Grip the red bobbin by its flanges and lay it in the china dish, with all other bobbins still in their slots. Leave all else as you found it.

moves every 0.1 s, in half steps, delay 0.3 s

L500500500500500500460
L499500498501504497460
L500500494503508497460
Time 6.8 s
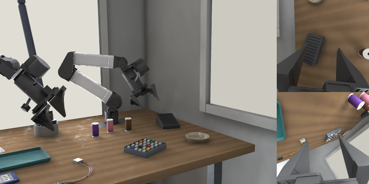C510 R426570514568573511539452579075 L511568579552577464415545474075

L500500485508522491476
L500498475512538484500
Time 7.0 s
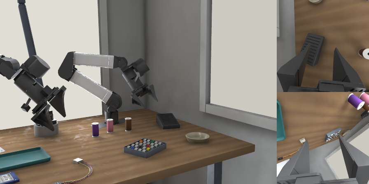C510 R426570514568573511539452579075 L511568579552577464415545474049

L501496462519558473500
L503492451525578461500
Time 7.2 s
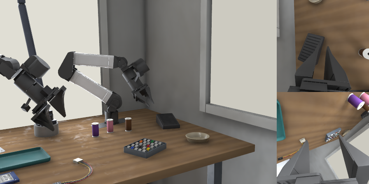C510 R426570514568573511539452579075 L511568579552577464415546475014

L507486441528594449500
L511482436531604438500
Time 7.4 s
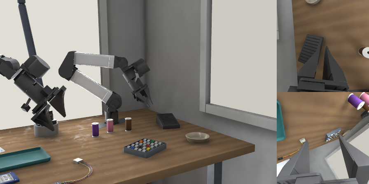C510 R426570514568573511539452579075 L510569577550578462414547482014

L514476433531606431500
L516470432529608426500
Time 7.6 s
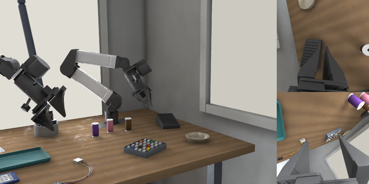C510 R426570514568573511539452579075 L510570574548577458414552499014

L517470434529606426500
L517474434528602428500
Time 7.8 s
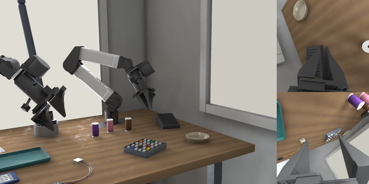C510 R426570514568573511539452579075 L509571570544577453421558521014

L515476434526600429500
L514480433524598429500
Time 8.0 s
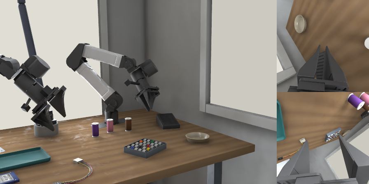C510 R426570514568573511539452579075 L509571565542574447438565543014

L514482433524598431500
L516484430524598431500
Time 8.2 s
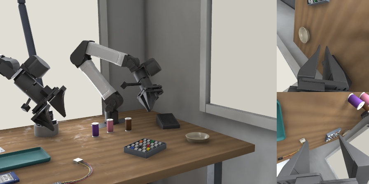C510 R426570514568573511539452579075 L509570561538573443459569560014

L514488431524598431500
L512494433525598433500
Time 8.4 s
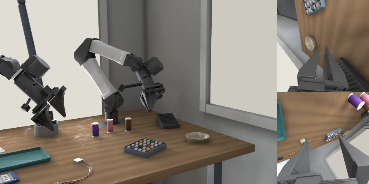C510 R426570514568573511539452579075 L508570556534571439482569570014

L509500436526596435500
L510504438526596437500
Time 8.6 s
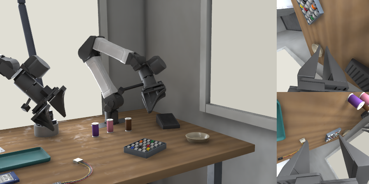C510 R426570514568573511539452579075 L508570551528571435507566575014

L512506438526598437500
L512508438526598437500
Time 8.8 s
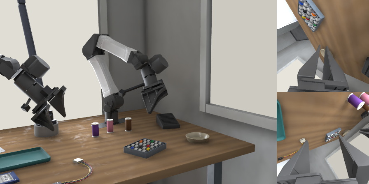C510 R426570514568573511539452579075 L507570546522571433532559574014

L508514439526600442500
L503518442527602445500
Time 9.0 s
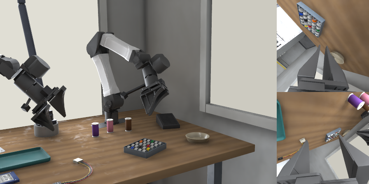C510 R426570514568573511539452579075 L507570541516572433555550567014

L497522444526604450500
L489522445523606455500
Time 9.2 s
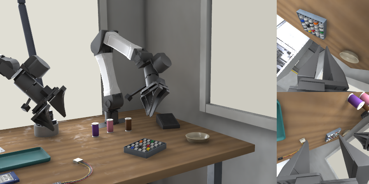C510 R426570514568573511539452579075 L507570536510573433575539554014

L483526447523612461500
L479530452523616466500
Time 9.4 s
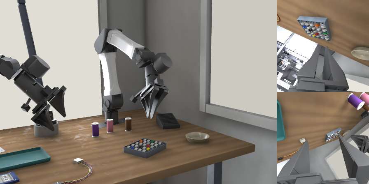C510 R426570514568573511539452579075 L507571531504576435589527537014

L477536455523618472500
L474540458522618478500
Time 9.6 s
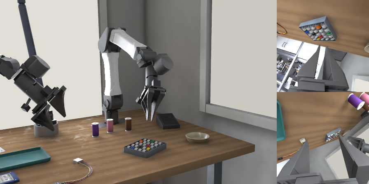C510 R426570514568573511539452579075 L506573525496578438597516515014

L473540456520606485500
L479538452517588493500
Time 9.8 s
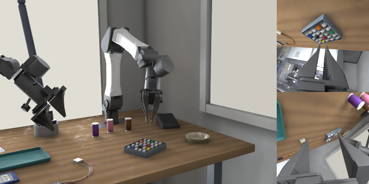C510 R426570514568573511539452579075 L505574521488582444599508491014

L485530454511566496500
L491522459506544500500
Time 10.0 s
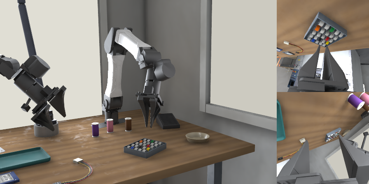C510 R426570514568573511538452579075 L504577516480586452594503466014

L492516469
hold
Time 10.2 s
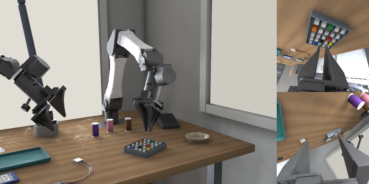C510 R426570514568573511538452579075 L504579512474588460586502449014

hold
hold
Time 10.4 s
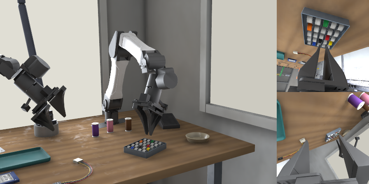C510 R426570514568573511539452579075 L504581509472589464580501441014

L491506492501506504500
L499520484503502495500
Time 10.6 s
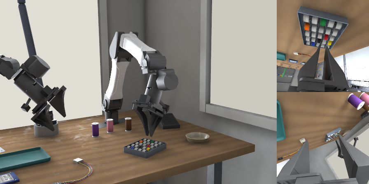C510 R426570514568573511539452579075 L504581508471589465579501438014

L509534474507498487500
L510542472507496483500
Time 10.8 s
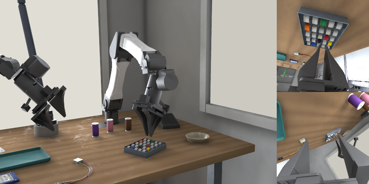C510 R426570514568573511539452579075 L504581508471589465578501438014

L514544470508494479500
L517534474
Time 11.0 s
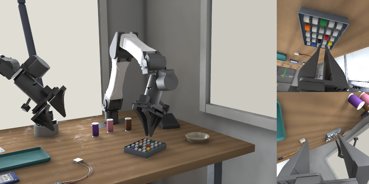C510 R426570514568573511539452579075 L504582508471589466578502438014

L517526480503494484500
hold
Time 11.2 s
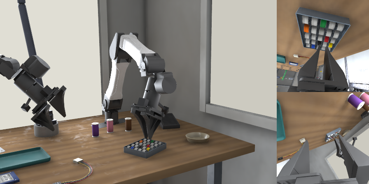C510 R426570514568573511538452579075 L503585507473591468578501437014

hold
L508518491
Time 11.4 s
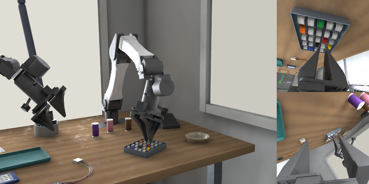C510 R426570514568573511539452579075 L504586505477592468578499438014

hold
hold
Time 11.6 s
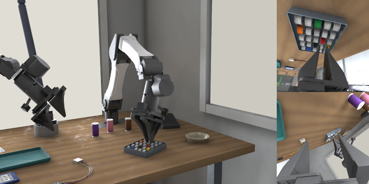C510 R426570514568573511539452579075 L505586505479592468579497439014

L500512494504492499500
L497510497503486503500
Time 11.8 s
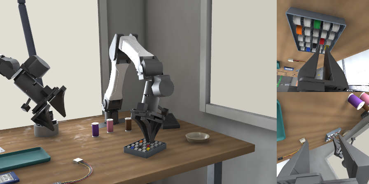C510 R426570514568573511539452579075 L505587505480593468579497439014

L497518499506484505500
L496530499508488506500
L498538501510492505500
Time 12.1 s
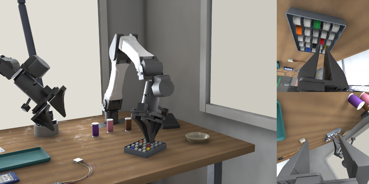C510 R426570514568573511539452579075 L505587505480593468580497440014

L498542501
L500536500509496501500
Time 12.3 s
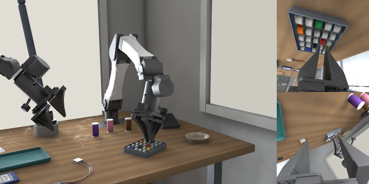C510 R426570514568573511539452579075 L505587505480593468582498442014

hold
L501516496
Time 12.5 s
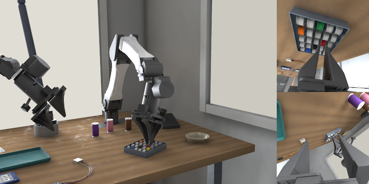C510 R426570514568573511538452579075 L504589505479593470583501444014

hold
hold
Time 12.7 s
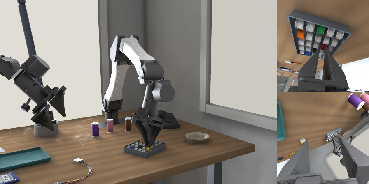C510 R426570514568573511539452579075 L504590506478593471583502444014

L501516496504498499495
hold
hold
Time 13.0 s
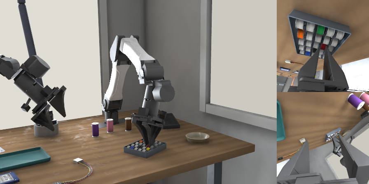C510 R426570514568573511539452579075 L504590506478593471583502444014

hold
L499502498502498499500
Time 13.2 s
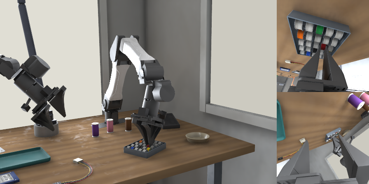C510 R426570514568573511539452579075 L504590506478593471583502444011

L499478503499500498500
L499460504497500497500
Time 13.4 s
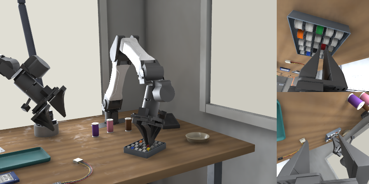C510 R426570514568573511539452579075 L504590506478593471583502444011

L498450507494500495500
L500436506491500492500
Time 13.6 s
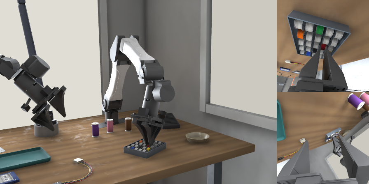C510 R426570514568573511539452579075 L504590506478593471583502444011

L505420503488502489500
L528412504481500479500
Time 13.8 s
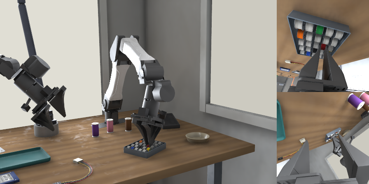C510 R426570514568573511539452579075 L504590506478593471583502444011

L568414510473496460500
L610420524465490444500
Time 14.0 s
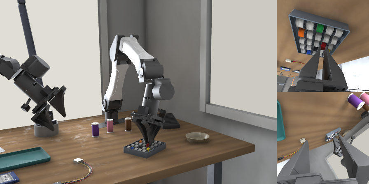C510 R426570514568573511539452579075 L504587506479593470583501444011

L648428543461482429500
L680434558462472420500
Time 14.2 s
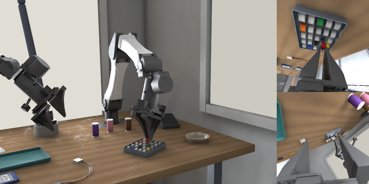C510 R426570514568573511538452579075 L505582506482592466583496444011

L696436562463466411500
L695448560470464411500
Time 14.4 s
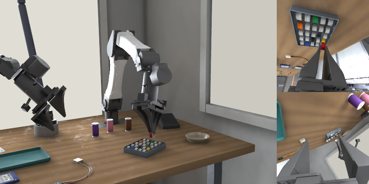C510 R426570514568573511539452579075 L510578508491591460583485446011

L686468558477462415500
L668492560485464427500
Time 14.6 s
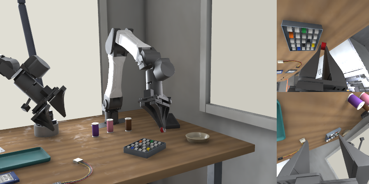C510 R426570514568573511539452579075 L521575514508588453583468454011

L639514561494468443500
L597530555500476460500
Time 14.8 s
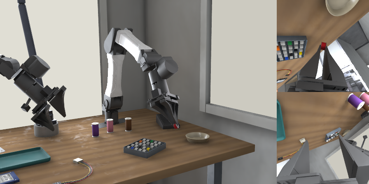C510 R426570514568573511539452579075 L533574520527583450580452463011

L552550544507486477500
L519560532510494491500
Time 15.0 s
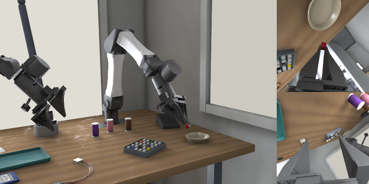C510 R426570514568573511538452579075 L543576525542577452575440471011

L501552523
hold
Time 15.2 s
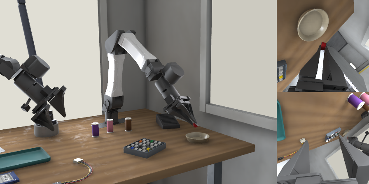C510 R426570514568573511538452579075 L550577529552572454571433476011

hold
hold
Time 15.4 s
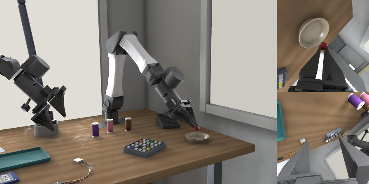C510 R426570514568573511539452579075 L551581531553572456570433475011

L510526505503500501500
L512542505502500506500
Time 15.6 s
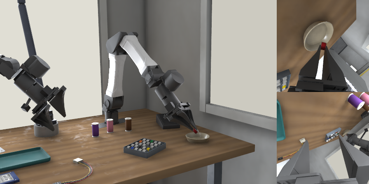C510 R426570514568573511539452579075 L550583531553573457571434475011

L514556506502500508500
L514560506
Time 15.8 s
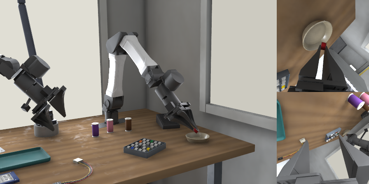C510 R426570514568573511539452579075 L550582531553572456570433475011

L513550502500500506500
L510536497
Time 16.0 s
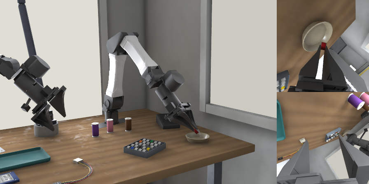C510 R426570514568573511539452579075 L551584531553573457571434475011

L507526496
hold
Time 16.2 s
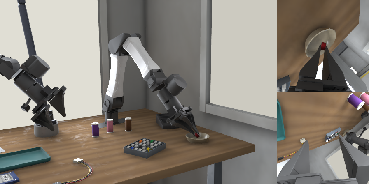C510 R426570514568573511539452579075 L552588532552575458572436475011

hold
hold
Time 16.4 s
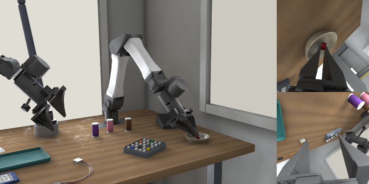C510 R426570514568573511539452579075 L553589532552575458573436475011

L501522502501502504510
hold
